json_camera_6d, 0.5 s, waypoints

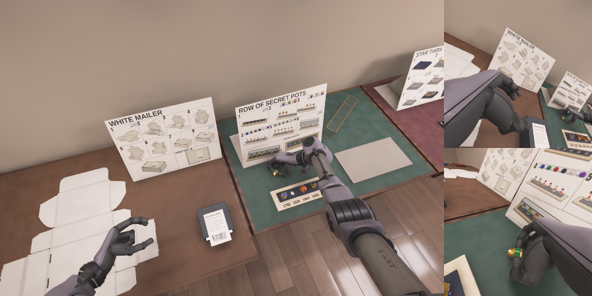R 244 113 940, -28 72 64, -74 -58 34, 8, tips 16 29 108, 22 60 109, 5 44 67, -11 40 59, -27 38 54. L -224 247 597, 83 -9 55, 47 62 -62, 48, tips 15 -16 124, 23 -78 126, 5 -78 125, -11 -40 66, -27 -37 59. Base. Head -17 60. Camera 877, 0 -50 -87
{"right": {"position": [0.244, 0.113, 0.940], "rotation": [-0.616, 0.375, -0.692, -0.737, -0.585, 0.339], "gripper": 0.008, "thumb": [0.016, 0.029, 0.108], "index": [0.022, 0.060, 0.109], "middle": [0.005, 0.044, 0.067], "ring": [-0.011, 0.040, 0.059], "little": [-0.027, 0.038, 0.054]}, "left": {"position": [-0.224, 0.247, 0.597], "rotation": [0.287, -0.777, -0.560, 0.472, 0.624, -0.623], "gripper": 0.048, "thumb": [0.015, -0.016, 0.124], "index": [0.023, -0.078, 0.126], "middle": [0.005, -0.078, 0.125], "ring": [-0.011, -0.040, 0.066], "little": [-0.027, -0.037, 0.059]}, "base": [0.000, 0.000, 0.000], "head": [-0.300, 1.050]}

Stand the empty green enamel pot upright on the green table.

{"right": {"position": [0.244, 0.100, 0.917], "rotation": [-0.616, 0.375, -0.693, -0.737, -0.585, 0.339], "gripper": 0.000, "thumb": [0.016, 0.033, 0.107], "index": [0.022, 0.056, 0.108], "middle": [0.005, 0.044, 0.064], "ring": [-0.011, 0.041, 0.057], "little": [-0.027, 0.039, 0.053]}, "left": {"position": [-0.225, 0.247, 0.597], "rotation": [0.287, -0.777, -0.560, 0.472, 0.624, -0.623], "gripper": 0.048, "thumb": [0.015, -0.015, 0.124], "index": [0.023, -0.079, 0.125], "middle": [0.005, -0.079, 0.125], "ring": [-0.011, -0.040, 0.066], "little": [-0.027, -0.037, 0.059]}, "base": [0.000, 0.000, 0.000], "head": [-0.300, 1.051]}
